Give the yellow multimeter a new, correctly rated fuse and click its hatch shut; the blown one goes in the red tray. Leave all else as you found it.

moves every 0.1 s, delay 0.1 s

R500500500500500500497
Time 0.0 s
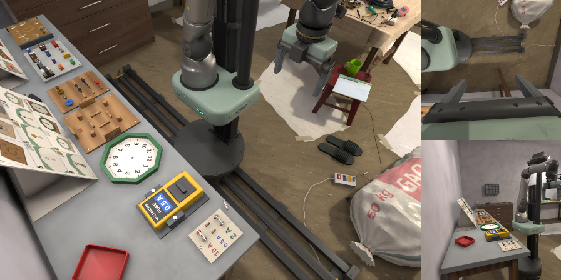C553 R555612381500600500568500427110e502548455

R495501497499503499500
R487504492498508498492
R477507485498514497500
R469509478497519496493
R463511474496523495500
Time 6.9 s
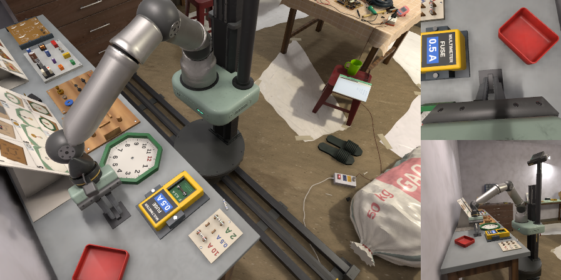C553 R435669318527591468424500434016e470579401

hold
R500494500
R500483500
R501471501
R504461501e509488510
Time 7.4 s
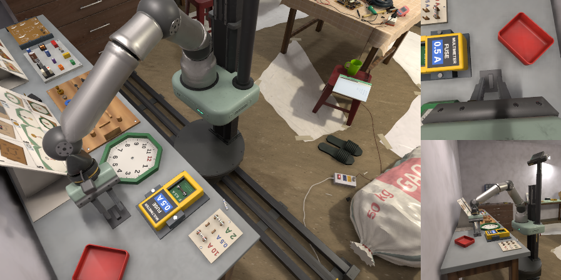C553 R435664318527591468424500435026e471577402

R516464505
R534477510499500499500
R546489514498500498497
R550496515498500498500
R550499515
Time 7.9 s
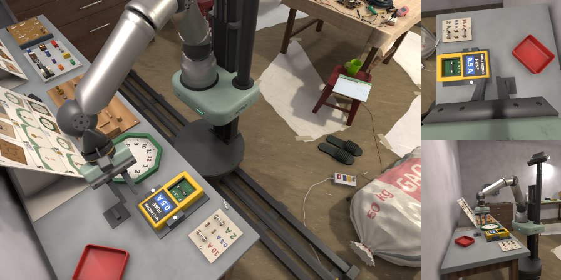C553 R454651323529589466424500435023e482564415

R550500515499499499500
R549502515498499498497
R544504514498500498500
R532509510
R517515505
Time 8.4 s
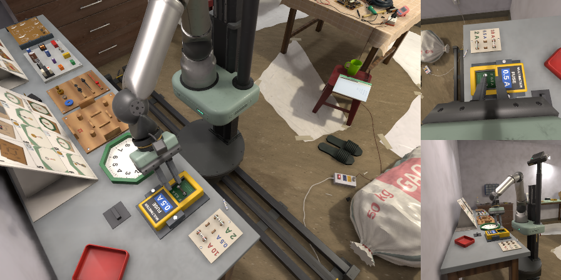C553 R479653331531588463425499434020e489557426

R505514502
R501507501
hold
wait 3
R500506499
R500512499
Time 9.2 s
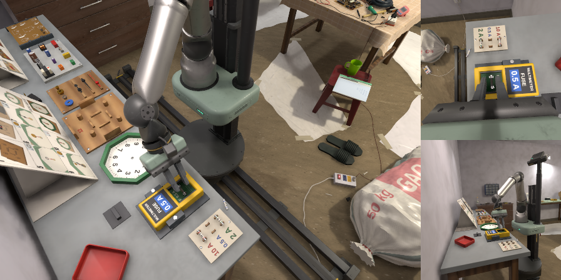C553 R480657331531588463425500434020e489558424

R499515499500500499500
R499513500
R500508500e503503495
hold
hold
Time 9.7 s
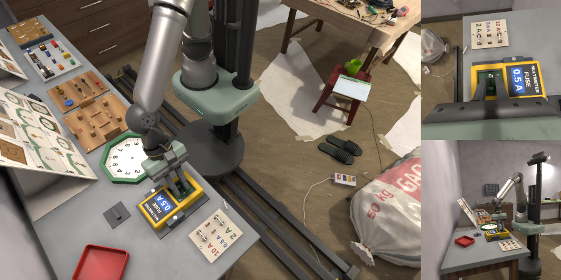C553 R480663331532587464425500434020e489560421

hold
R500499500500500500480
hold
hold
hold
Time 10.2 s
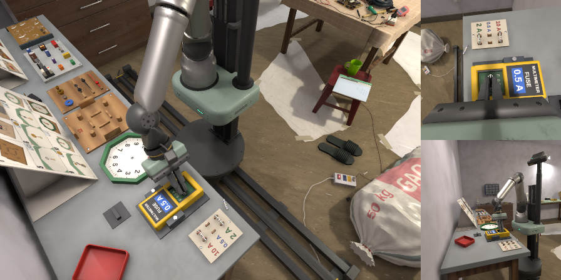C553 R480663331532587464425501434005e490560421

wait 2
R500494499
R499488499
R498479498500502500500
R495476495500504500500
R483481483500506500500
R471491470500507500500
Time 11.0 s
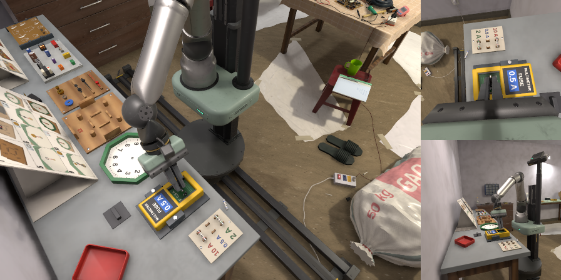C553 R478653329530587462422500438005e490559423

R465498463499508500500
R465499463499508500500
R465500463499508500500
R464501463498508500500
R464500463498508499500
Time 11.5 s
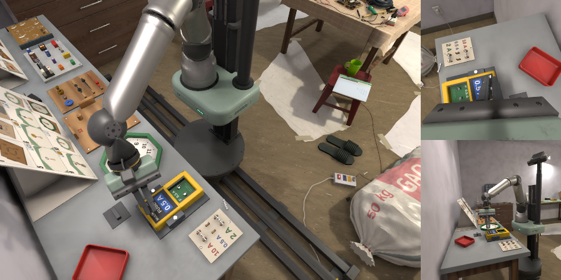C553 R461652311525587458414500449005e485568410

R465500463499508499500
R465500462499508500500e484534472
R466501463498508500500e482536474
R470508469498508500500
R476515476498508499500
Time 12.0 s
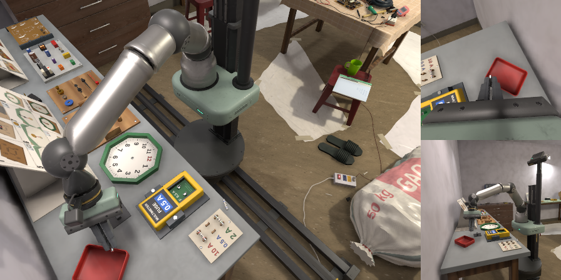C553 R441652290519586454408500462005e475586394

R486518485498507499500
R494517494498505500500
R499509499
R501503500
hold
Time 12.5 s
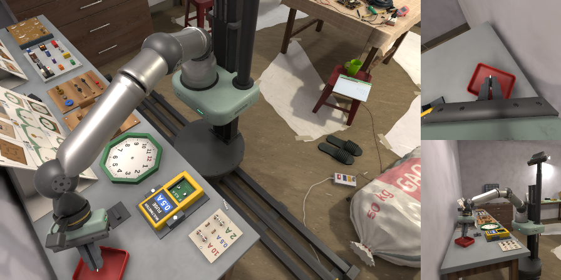C553 R434660283515585449404500472005e471594389

hold
R500506500
R500512500
R500515500
R500514501
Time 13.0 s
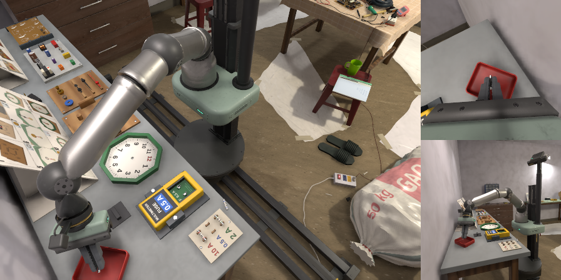C553 R434663283515585450404500472005e471595389

R499512500500501500500
R499509500
R500505500
R500501500500500500513
R500500500
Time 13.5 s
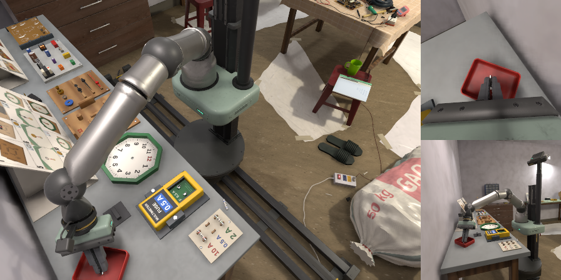C553 R434669283515585449404500473006e471597388

hold
hold
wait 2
R500490500
R501478500
R503467502
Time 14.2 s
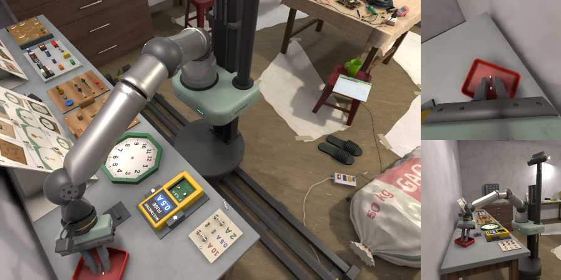C553 R434667283515585449404500473018e471596389

R508464505
R523473512501499500500
R538487519e531469517
R544496523e535468520
R544499525
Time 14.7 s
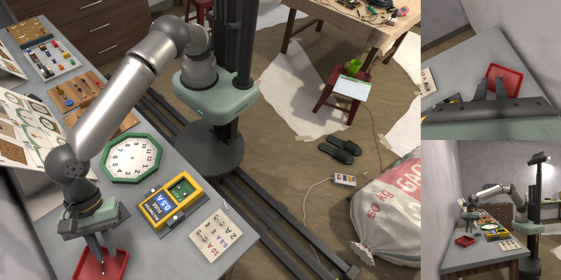C553 R447652290515585450404500472018e483581397

R545501524501500500500
R546500524502499500503
R545500524
R544500524
R545500524501500501500
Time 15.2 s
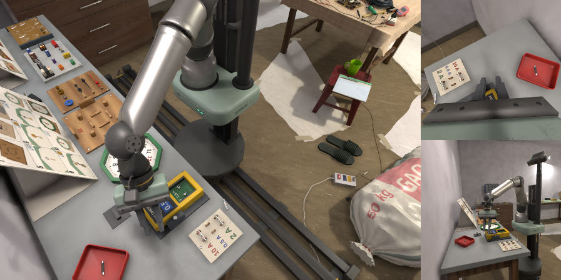C553 R472652303515586451404501471021e496567411

R545500524
R545500524501499500500
R544500524
R545501524501499500500e519491523
R543503522
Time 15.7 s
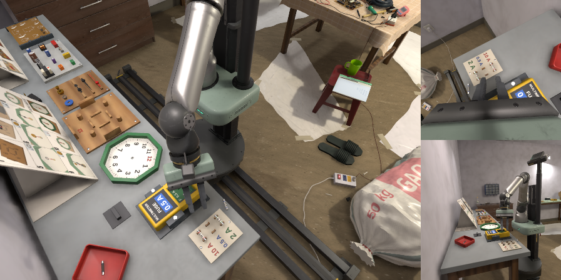C553 R494652316515586452404500471021e504561422

R534513517501500500500
R522524512
R511526506501499500500
R503520502501499500500
R499511500
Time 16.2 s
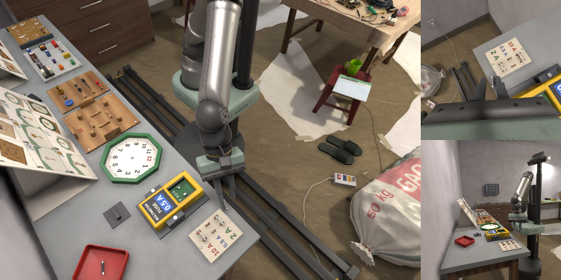C553 R510661324515587453405500470021e510560426

hold
hold
hold
hold
R500503499498500499497
R500507499495500499500
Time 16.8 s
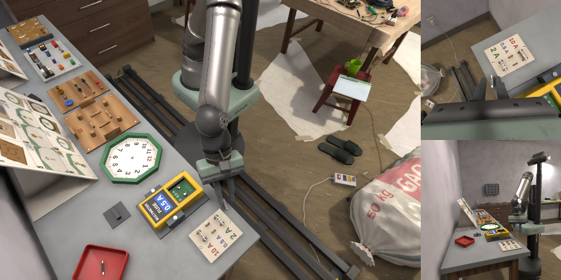C553 R510664324515587454405501469021e510561425

R498508499495500499500
R499508500496500499500
R499509500497501499500
R500509500
R500506500500500500500
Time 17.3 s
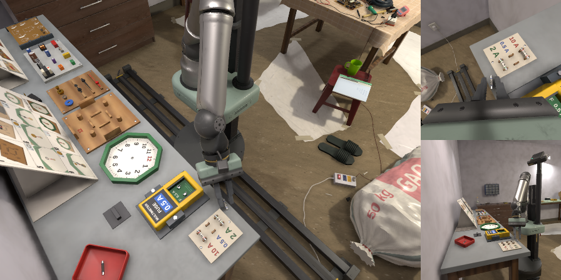C553 R509668324517583447405500470018e505560423

hold
hold
R500500500500500500482
hold
hold
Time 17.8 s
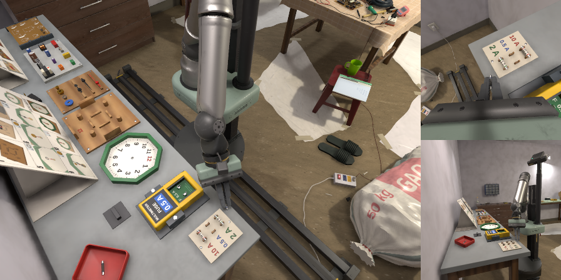C553 R510670324517583447405500470005e504561422

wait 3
R500492500
R500484500500499500500
R501475500
R499470500500498500500
R490469503499494499500
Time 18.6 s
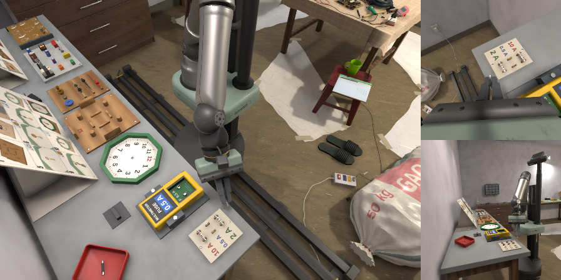C553 R510659324518583447405500468005e505558428

R478474506498491498500
R466484508497489497500
R460494510496487497500
R456499511495486497500
R459501511495487497500
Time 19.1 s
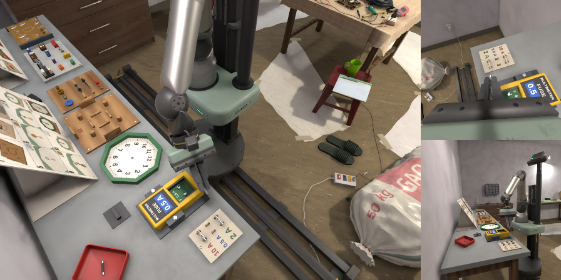C553 R493652328531579447413501451005e494555432

R467506508496488498500
R476513506496490498500
R488516503497493499500e493508485
R497516501498495499500
R501510500
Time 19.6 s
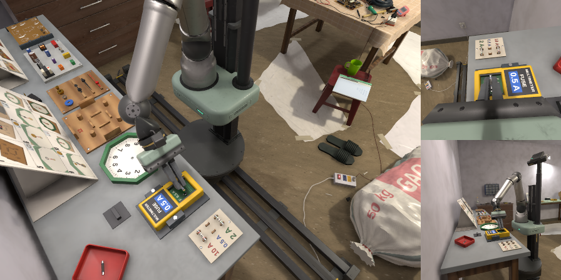C553 R480657331544574449424500435005e484557426

hold
hold
R500501500
hold
hold
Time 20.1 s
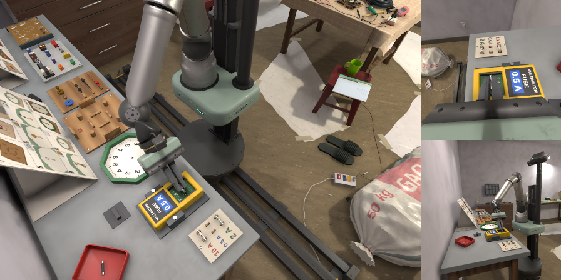C553 R480659331545573449425500434005e484558424

hold
R500503501
R499507501
R499507500
R500505500
R499503501
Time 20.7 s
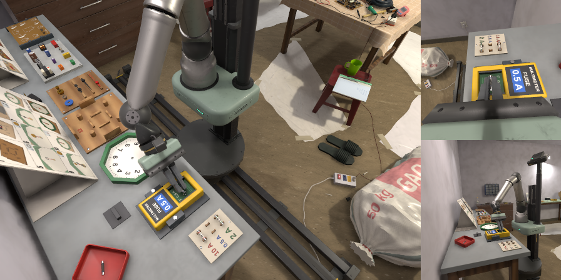C553 R480661331545573449425500434005e483559423

R498502502
R499502502502499502500
R499502501504500504500
R499503501506500505500
R499504501507500506500
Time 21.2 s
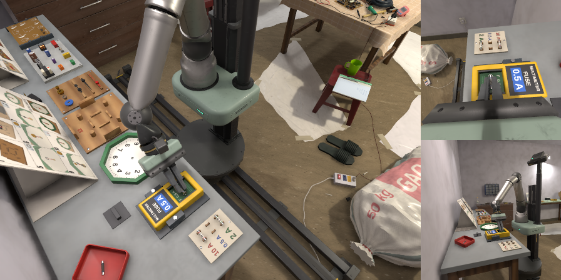C553 R480662332542578453425500434005e485559423

R500505501506500505500
R500505500504500504500
R500505500503500502500
R500505500
R501505499
